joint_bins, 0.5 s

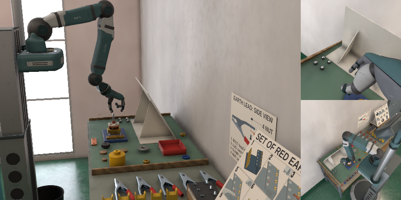R joints -18 69 128 -57 21, 422 148 124, 1 23 -97, 100 3 1, 25, tips 15 18 125, 15 73 126, 6 43 74. Torso joints 903. Base. Camera 237 -1801 685, 18 95 -25, 98 -19 -1

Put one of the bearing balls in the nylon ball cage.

94 141 79 170 97 34 128 133 128 129 125 128 128 128 127 128 128 128 128
